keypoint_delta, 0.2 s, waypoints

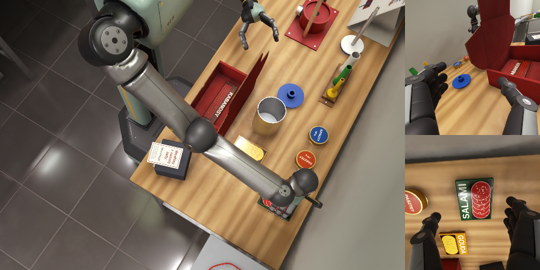R 299 1293 227, 0 100 1, -51 0 -86, 124, tips 0 -72 145, 23 70 146, 0 70 146, -23 70 146. L 229 1229 797, 23 14 -96, -93 34 -17, 97, tips 0 58 145, 23 -56 147, 0 -56 147, -23 -57 147. Base. Camera 2142, 1 95 33, 100 -1 0

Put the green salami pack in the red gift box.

R498517498503500503497500497t500500500i500500500m500500500r500500500 L500500500496501499504499501t500501500i500500500m500500500r500500500 B500500500
